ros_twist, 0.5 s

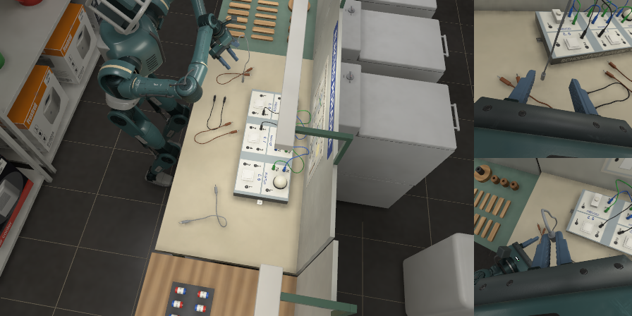R 471 107 361, 52 35 -78, 56 -83 0, 11. L 446 182 147, 73 -35 -59, -43 -90 0, 60. Base. Camera 642 -1106 1572, -5 47 -88, 99 16 3

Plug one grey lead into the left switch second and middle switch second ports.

right_twist: {linear: {x: 0.004, y: -0.007, z: 0.082}, angular: {x: 0.13, y: -0.16, z: 0.51}}
right_gripper: {position: 0.000}
left_twist: {linear: {x: -0.001, y: -0.026, z: -0.010}, angular: {x: 0.00, y: 0.00, z: -0.03}}
left_gripper: {position: 0.060}
cmd_vel: {linear: {x: 0.000, y: 0.000}, angular: {z: 0.000}}
